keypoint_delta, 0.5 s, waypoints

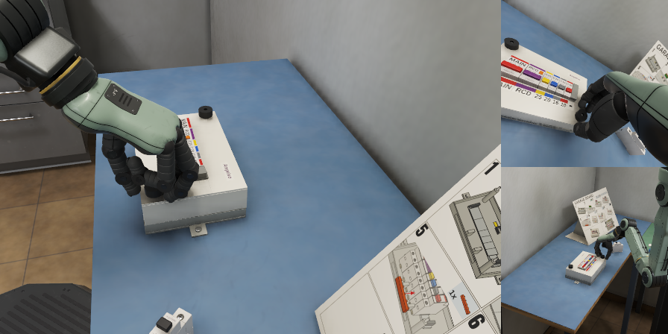R -124 371 434, 0 100 0, 100 0 -1, 33, tips 19 30 149, 31 82 150, 8 82 150, -13 49 79. Base. Camera 451, 2 61 79, 100 -3 0

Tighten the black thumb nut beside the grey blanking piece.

R500500500518500500482500500t500506499i500490500m500487500r500500500 B500500500
